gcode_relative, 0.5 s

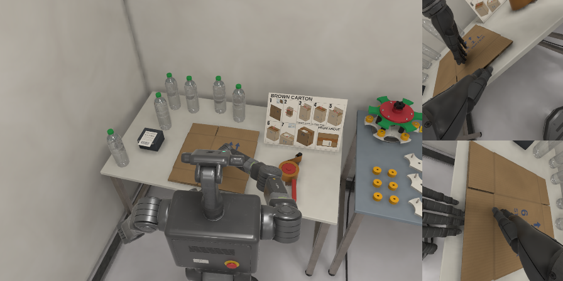R 521 34 784, -20 -37 -91, 65 64 -41, 30, tips 56 104 75, 26 144 97, 4 154 101, -18 145 98, -40 121 88. L 359 110 739, -7 -1 -100, -96 27 7, 28, tips 56 -104 75, 27 -143 96, 5 -150 105, -18 -144 97, -40 -124 85. Base. Camera -554 -127 2228, 67 14 -73, 12 -99 -7

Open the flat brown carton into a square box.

T1 G91 G1 X-0.3 Y0.2 Z0.2 A0.0 B0.0 C0.0 S15.0
T2 G91 G1 X9.4 Y-2.1 Z-27.0 A-4.9 B-16.1 C0.4 S31.9
T2 M100 (middle) -0.4 -1.7 -2.5
T2 M100 (ring) 0.2 -1.0 -0.1
